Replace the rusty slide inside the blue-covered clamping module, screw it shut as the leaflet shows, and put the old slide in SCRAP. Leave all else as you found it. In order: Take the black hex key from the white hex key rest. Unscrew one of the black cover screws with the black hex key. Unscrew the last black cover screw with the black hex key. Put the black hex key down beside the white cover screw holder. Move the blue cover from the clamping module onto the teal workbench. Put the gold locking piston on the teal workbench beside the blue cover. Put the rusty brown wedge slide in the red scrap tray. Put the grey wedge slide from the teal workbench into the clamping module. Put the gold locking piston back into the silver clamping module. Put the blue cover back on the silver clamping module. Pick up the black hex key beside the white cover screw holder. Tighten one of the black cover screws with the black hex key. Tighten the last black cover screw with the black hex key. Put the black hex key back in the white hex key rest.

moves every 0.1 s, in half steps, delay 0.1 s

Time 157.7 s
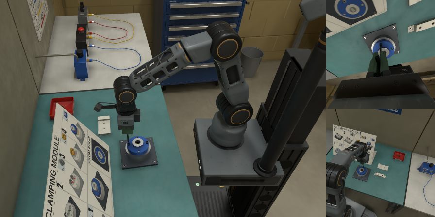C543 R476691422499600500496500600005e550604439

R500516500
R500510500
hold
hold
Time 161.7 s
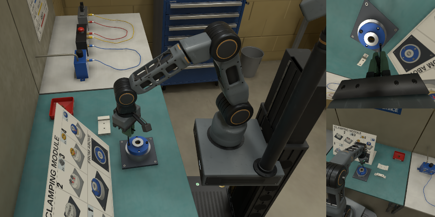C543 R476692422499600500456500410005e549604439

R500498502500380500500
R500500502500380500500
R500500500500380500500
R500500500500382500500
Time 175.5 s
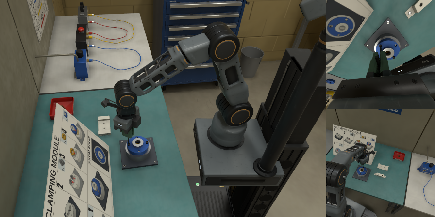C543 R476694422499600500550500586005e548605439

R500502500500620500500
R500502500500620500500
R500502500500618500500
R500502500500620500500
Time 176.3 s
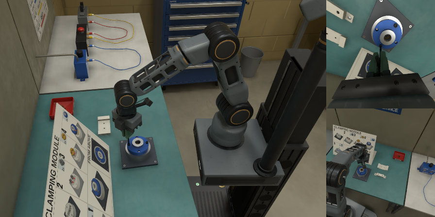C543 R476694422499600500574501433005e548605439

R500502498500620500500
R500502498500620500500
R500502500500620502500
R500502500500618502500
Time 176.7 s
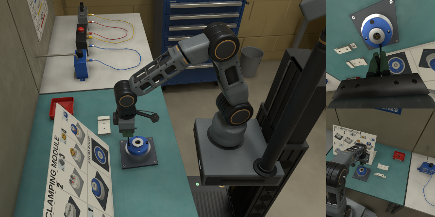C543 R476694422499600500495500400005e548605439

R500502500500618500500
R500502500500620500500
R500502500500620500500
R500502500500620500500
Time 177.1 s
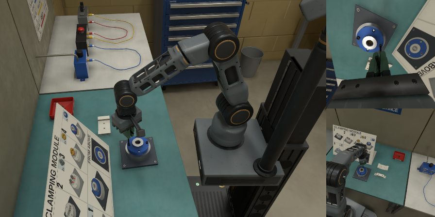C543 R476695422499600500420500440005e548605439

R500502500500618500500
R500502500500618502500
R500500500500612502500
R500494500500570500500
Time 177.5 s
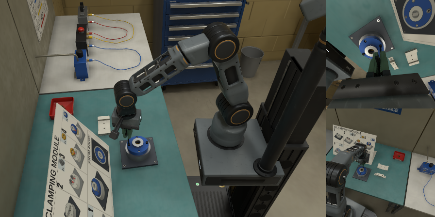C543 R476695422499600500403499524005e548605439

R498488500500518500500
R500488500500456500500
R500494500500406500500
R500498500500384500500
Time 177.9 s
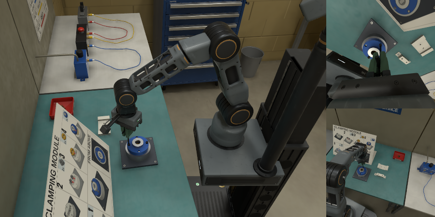C543 R476693422499600500408499540005e549605439

R500500500500382500500
R500500500500382498500
R500500500500380498500
R500500500498380500500
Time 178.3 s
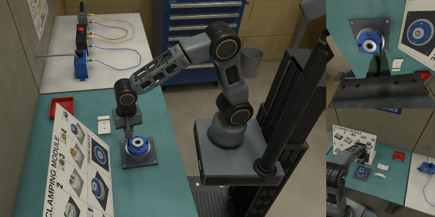C543 R476693422499600500410499456005e549605439

R500500500498382500500
R500500500500380500500
R500500500500380500500
R500498500500380500500
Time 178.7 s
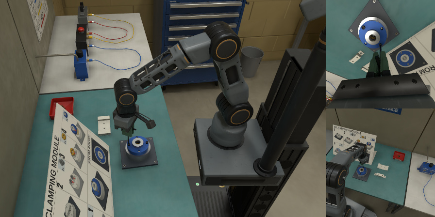C543 R476693422499600500477500403005e549605439

R500498500500382500500
R500500500500380500500
R500500500500382500500
R500500502500380500500
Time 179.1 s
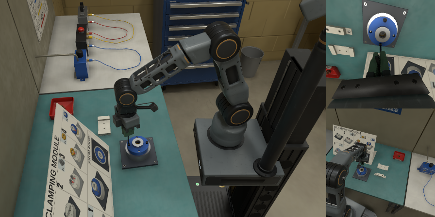C543 R476693422499600500561500421005e549604439

R500500502500380500500
R500500500500382500500
R500500500500382500500
R500500500500380500500
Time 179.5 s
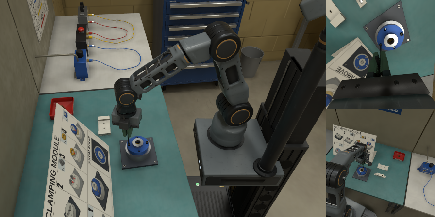C543 R476693422499600500600501497005e549604439

R500500500500380500500
R500500500500380500500
R500500500500380500500
R500500500500380500500
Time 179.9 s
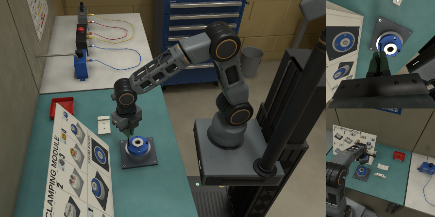C543 R476693422499600500566501575005e549605439

R500500500500388500500
R500508500500430500500
R500514500
R500510500500496500500
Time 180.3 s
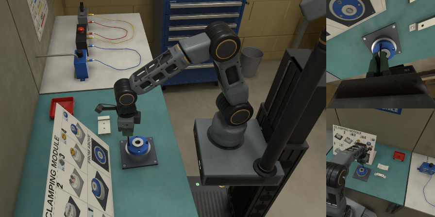C543 R476693422499600500498500600005e549605439

R500504500
hold
hold
R500502500500546500500
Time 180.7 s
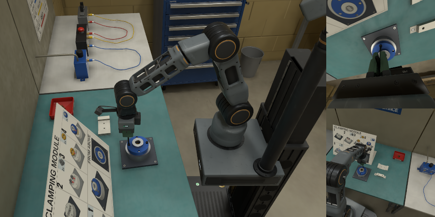C543 R476695422499600500496500600005e548605439

R500502500500592500500
R500502500500610500500
R500502500500610500500
R500502500500612500500
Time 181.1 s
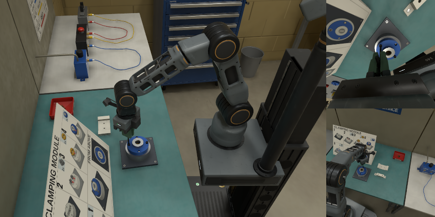C543 R476695422499600500556500583005e548605439

R500502500500612500500
R500502500500612500500
R500502500500612500500
R500502500500610500500
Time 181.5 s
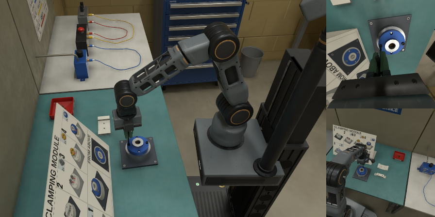C543 R476695422499600500599501515005e548605439

R500502500500610500500
R500502500500612500500
R500502500500610500500
R500502500500610500500
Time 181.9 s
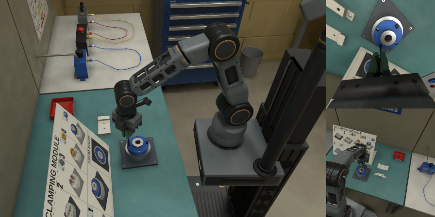C543 R476695422499600500578501438005e548605439

R500502500500610500500
R500502500500612500500
R500502498500612500500
R500502498500610500500
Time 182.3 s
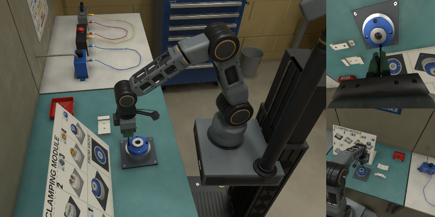C543 R476695422499600500508500400005e548605439

R500502500500610500500
R500502500500612500500
R500502500500610500500
R500502500500610502500
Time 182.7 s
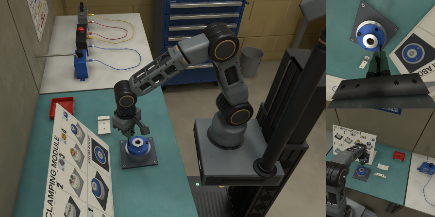C543 R476695422499600500433500426005e548605439

R500502500500610502500
R500502500500596500500
R498502500500580500500
R500502500500574500500
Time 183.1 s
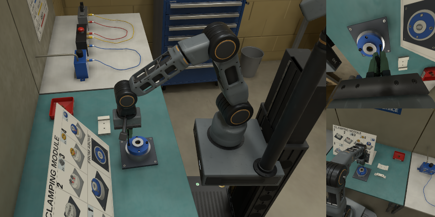C543 R476695422499600500400499490005e548605439

R500502500500574500500
R500502500500572500500
R500502500500568500500
R500502500500544498500
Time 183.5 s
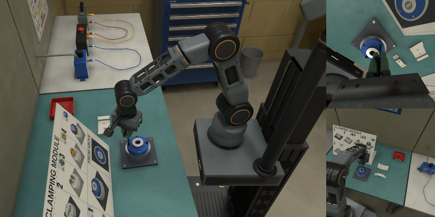C543 R476695422499600500408499540005e548605439

R500502500500520498500
hold
hold
R500502500500490498500
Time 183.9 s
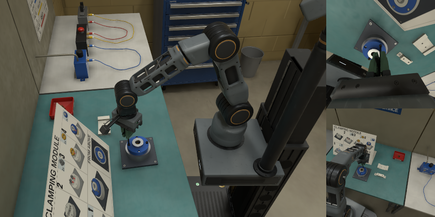C543 R476695422499600500414499551005e548605439

R500502500500476498515
R500502498500480498500
R500502500500492500500
hold
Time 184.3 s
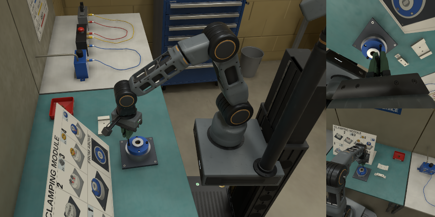C543 R476695422499600500409499541005e548605439

R500502500500498500500
hold
hold
hold
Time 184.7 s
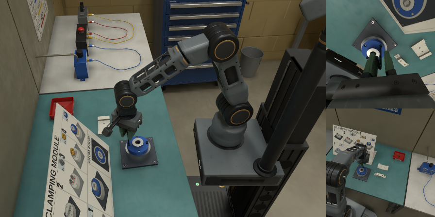C543 R476695422499600500409499541020e548605439

R498460500
R500424500502494502510
R506432498511462515500
R510466495522428528500
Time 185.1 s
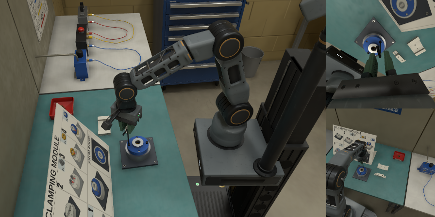C543 R476685422497600501407497536020e552604440

R513488493532412532500
R515494493538410531500
R515500493544412527500
R515506493551416524500
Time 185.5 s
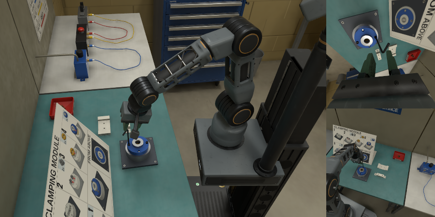C543 R479682421469594515408475470030e564600441

R515518493557420520500
R513528493561424518500
R511542493555438514500
R510550495545454509500
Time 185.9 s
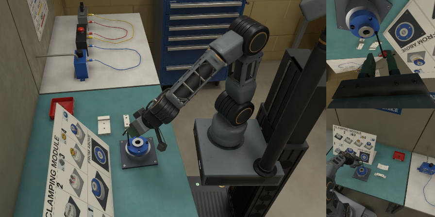C543 R482687419444578527445489417030e569600441

R506546498528474506500
R502536500512490503500
R500522500
R500510500
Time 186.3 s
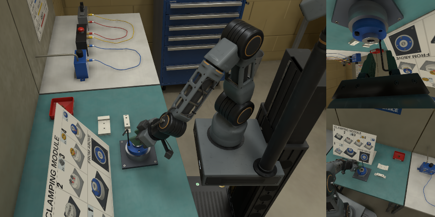C543 R483696419436571530459503409030e564601437

R500502502500500500500
hold
hold
hold
R483506509500500502490
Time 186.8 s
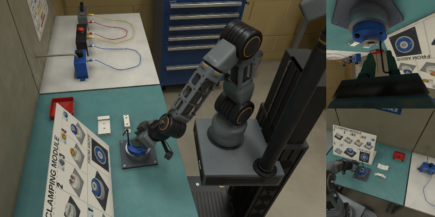C543 R483697419436571530459503409030e563601436

R467510516
R469510512
R483504507
hold
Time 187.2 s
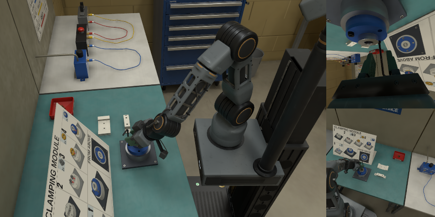C543 R478698421436570530459502409030e559602435

R498500502
R500500500498500502480
hold
R500500500500500500500
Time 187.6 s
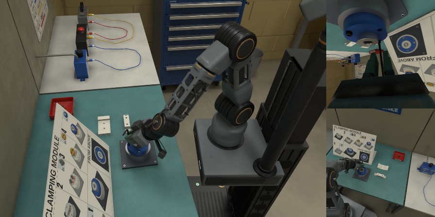C543 R477699421435570530459502409011e559602435

hold
hold
R500500500
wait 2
R500484500
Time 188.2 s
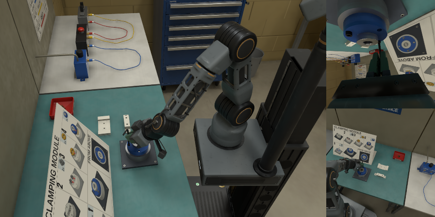C543 R477699421435570530459502409005e559602435

R498472502496500498500
R487478517478508493500
R476492532459514485500
R469500540449518480500
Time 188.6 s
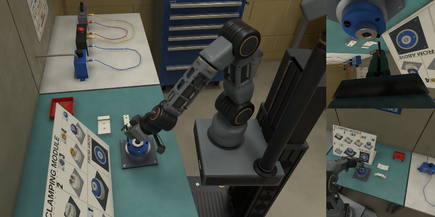C543 R475695424439576525456494411005e562601438

R471504536453518483500
R474510532459516483500
R476512530463514481500
R476514530463516481500
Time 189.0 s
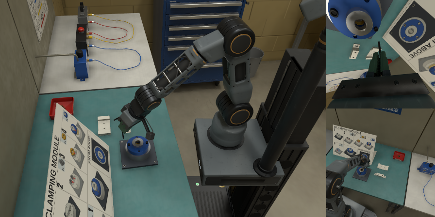C543 R469696431452588504443473422005e560601442

R473518536458520475500
R469522540452524471500
R463524544446526464500
R458530551441530456500
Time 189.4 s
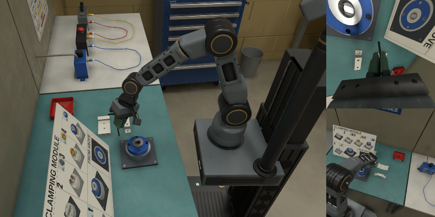C543 R463700440469593481426464443005e549604446

R454536559437532448500
R452540563440532442500
R456542559446530442500
R465546548457522451500
